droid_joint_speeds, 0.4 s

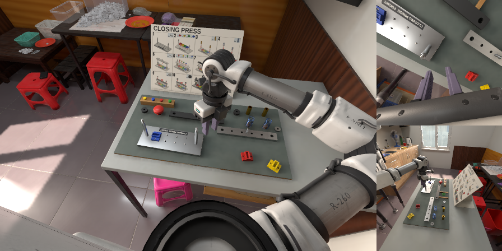R joints 53 94 -83 124 -78 97 20, 613 57 938, -9 -2 -100, 78 -63 -6, 28. Torso joints 624. Base. Camera 243 22 1409, 60 18 -78, 29 -96 0

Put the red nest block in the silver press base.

[0.39, 0.00, -0.12, -0.05, -0.05, 0.01, 0.20, 0.75, 0.000, 0.000, 0.000, 0.000]
